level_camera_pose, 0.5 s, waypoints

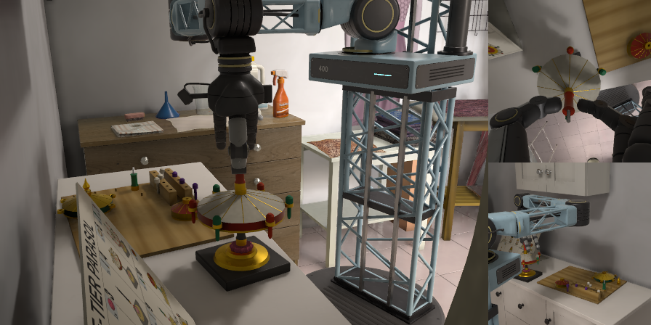R -16 275 850, 1 100 0, -5 0 100, 24, tips 0 -25 158, 30 124 157, 0 23 160, -30 122 159. Base. Camera 1283, -1 30 95, 100 2 0
R496569463501600500495500600024t500500500i500500500m500500500r500500500 B500500500

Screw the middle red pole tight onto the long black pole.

R496569463501600500498500600012t500502500m500490500r500502498
